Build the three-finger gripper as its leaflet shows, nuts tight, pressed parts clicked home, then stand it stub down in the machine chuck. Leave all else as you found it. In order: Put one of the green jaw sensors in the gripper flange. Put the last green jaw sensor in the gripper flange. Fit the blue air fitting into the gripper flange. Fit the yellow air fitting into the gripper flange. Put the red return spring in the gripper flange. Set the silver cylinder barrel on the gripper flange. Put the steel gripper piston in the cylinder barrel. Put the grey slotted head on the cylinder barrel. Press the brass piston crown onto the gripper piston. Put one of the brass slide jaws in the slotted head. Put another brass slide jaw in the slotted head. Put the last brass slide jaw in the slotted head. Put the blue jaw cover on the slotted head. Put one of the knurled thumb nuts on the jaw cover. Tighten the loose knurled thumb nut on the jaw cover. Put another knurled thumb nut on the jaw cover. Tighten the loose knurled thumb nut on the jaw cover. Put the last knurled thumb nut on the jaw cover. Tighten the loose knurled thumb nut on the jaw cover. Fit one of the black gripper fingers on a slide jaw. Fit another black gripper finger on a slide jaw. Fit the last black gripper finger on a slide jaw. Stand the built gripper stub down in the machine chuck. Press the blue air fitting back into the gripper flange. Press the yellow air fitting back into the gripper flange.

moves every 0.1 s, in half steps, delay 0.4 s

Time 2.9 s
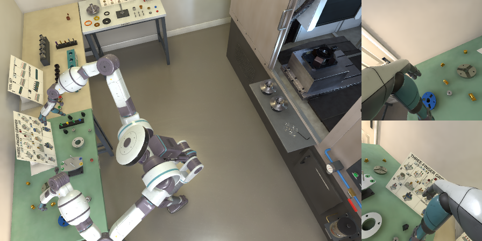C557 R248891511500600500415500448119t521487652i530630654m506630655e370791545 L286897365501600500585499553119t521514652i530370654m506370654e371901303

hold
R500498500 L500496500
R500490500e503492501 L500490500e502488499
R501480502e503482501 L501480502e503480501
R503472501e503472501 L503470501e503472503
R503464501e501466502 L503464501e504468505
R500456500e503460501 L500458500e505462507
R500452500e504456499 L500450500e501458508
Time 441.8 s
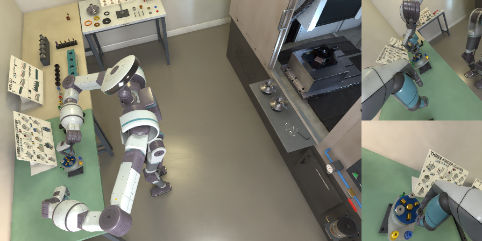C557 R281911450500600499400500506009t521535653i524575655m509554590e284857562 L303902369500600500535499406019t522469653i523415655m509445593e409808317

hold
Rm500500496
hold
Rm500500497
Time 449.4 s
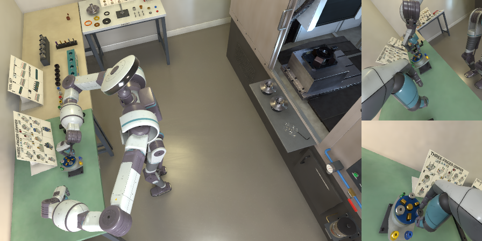C557 R281911450500600499400500506016t520531653i525579656m509555588e284857562 L304902369500600500535499406019t522469653i523415655m509445593e410808317

Rt507509499i494491497
Rt509505500i495493498
Ri495494498
Rt508502500
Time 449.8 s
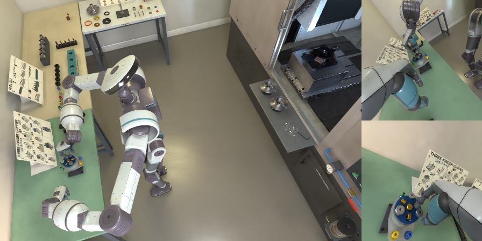C557 R281911450500600499400500506001t503541654i541569655m509555588e284857562 L303902369500600500535499406019t522469653i523415655m509445593e409808317

Rt508502500i494495498
Rt510501499i493496497
Rt511501499i492496497
Rt513502498i493495497
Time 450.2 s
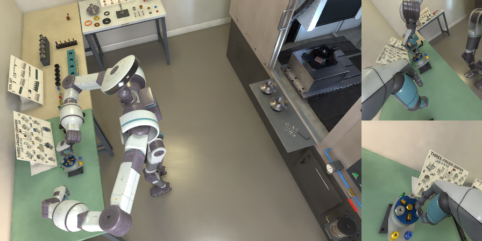C557 R281911450500600499400500506000t507544653i538569655m509555588e284857562 L303902369500600500535499406019t522469653i523415655m509445593e409808317

Rt513504499i493494498
Rt513505499
Rt509497501i497501500
Rt508495500i499504500
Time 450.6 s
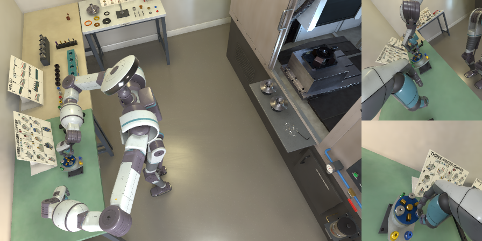C557 R281911450500600499400500506004t511540653i530573655m509555588e284857562 L303902369500600500535499406019t522469653i523415655m509445593e409808317

Rt506493500i499506500
Rt500496500i501504500
Rt492499500i508501500
Rt484504500i514496500
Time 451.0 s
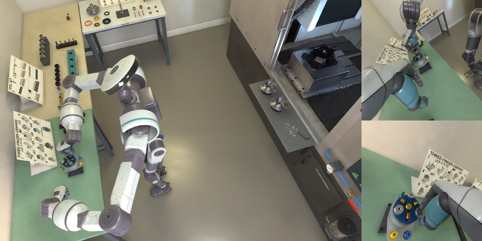C557 R281911451500600499400500506009t518536653i524574655m509555588e285857562 L303901369500600499535499406019t522469653i523415655m509445593e409808317

Rt483509500i516491500
Rt489510500i510491500
Rt498510500i502492499
Rt506510500i496491498
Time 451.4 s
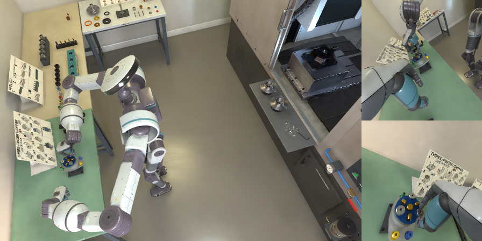C557 R281911450500600499400500506016t517531653i528579655m509555588e284857562 L304902369500600500535500406019t522469653i523415655m509445593e410808317

Rt508509500i494491498
Rt507504500i495494498
Rt507502500i495495498
Rt508502499i495495497
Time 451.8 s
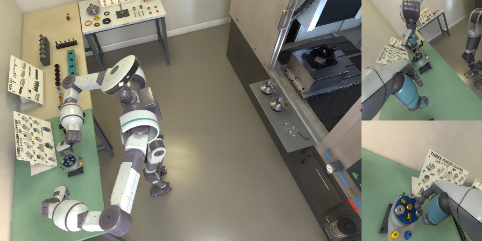C557 R281911450500600499400500506000t504542653i541569655m509555588e284857562 L304902369500600500535499406019t522469653i523415655m509445593e409808317

Rt510501499i494496497
Rt511501499i493496498
Rt513502499i492496498
Rt513503499i492495498
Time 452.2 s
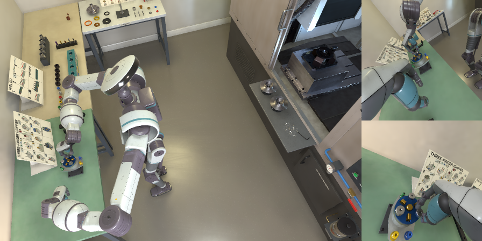C557 R281911450500600499400500506000t507543653i537569655m509555588e284857562 L303902369500600500535499406019t522469653i523415655m509445593e409808317

Rt514504499i494494498
hold
Rt508504499i499495498
Rt507498500i500501499
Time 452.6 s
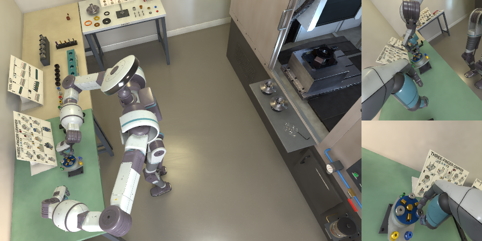C557 R281911450500600499400500506005t512539652i529573655m509555588e284857562 L303902369500600500535499406019t522469653i523415655m509445593e410808317

Rt506493501i499506500
Rt506493501i499506500
Rt502496500
Ri500502500
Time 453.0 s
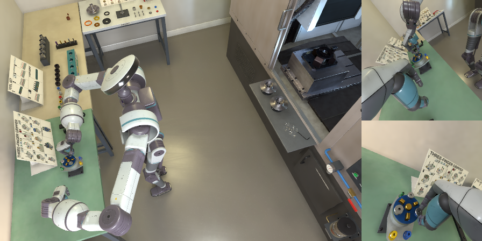C557 R281911451500600499400500506006t516538652i524573655m509555588e285857562 L303901369500600499535499406019t522469653i523415655m509445593e409808317

Rt499499500i501501500
Rt500501500i500499500
Ri499502500m500500502
Rt500503500i499503500m500500503
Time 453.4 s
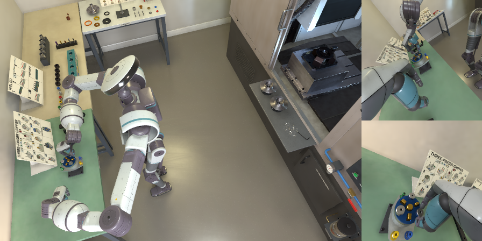C557 R281911450500600499400500506016t522531653i523579655m509555588e284857562 L304902369500600500535500406019t522469653i523415655m509445593e410808317

hold
Ri501497500m500499504
Rt500504500i501495500
Rt500504500
Rt500499500i500495500
